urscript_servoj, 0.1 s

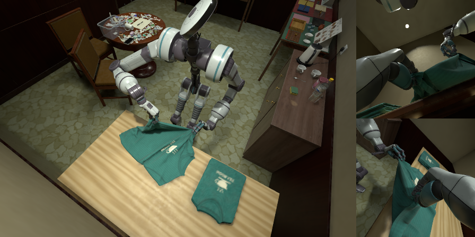R joints 52 53 -44 134 76 -73 -27, 458 -94 985, 11 -1 -99, 1 100 -1, 0, tips 15 58 150, 30 71 156, 5 76 157. L joints -28 15 -3 107 3 66 7, 315 204 842, 96 -27 -1, -1 0 -100, 0, tips 14 -51 152, 31 -64 154, 6 -69 156. Torso joints 517. Base. Camera 985 370 2012, -51 -24 -83, -49 87 5
servoj([0.9128, 0.9200, -0.7762, 2.3442, 1.3195, -1.2656, -0.4663]) # right
rq_move(255) # right
set_thumb([0.015, 0.058, 0.150]) # right
set_index([0.030, 0.071, 0.156]) # right
set_middle([0.005, 0.076, 0.157]) # right
servoj([-0.4838, 0.2542, -0.0516, 1.8697, 0.0441, 1.1514, 0.1240]) # left
rq_move(255) # left
set_thumb([0.014, -0.051, 0.152]) # left
set_index([0.031, -0.064, 0.154]) # left
set_middle([0.006, -0.069, 0.156]) # left
set_torso([0.517])
set_base([0.000, 0.000, 0.0000])

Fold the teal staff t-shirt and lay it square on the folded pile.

servoj([0.9112, 0.9234, -0.7746, 2.3518, 1.3169, -1.2646, -0.4622]) # right
set_thumb([0.026, 0.085, 0.135]) # right
set_index([0.029, 0.041, 0.142]) # right
set_middle([0.007, 0.055, 0.147]) # right
servoj([-0.5137, 0.2496, -0.0454, 1.8777, 0.0449, 1.1797, 0.1163]) # left
set_thumb([0.026, -0.087, 0.135]) # left
set_index([0.029, -0.042, 0.142]) # left
set_middle([0.007, -0.055, 0.147]) # left
set_base([0.000, 0.000, 0.0004])
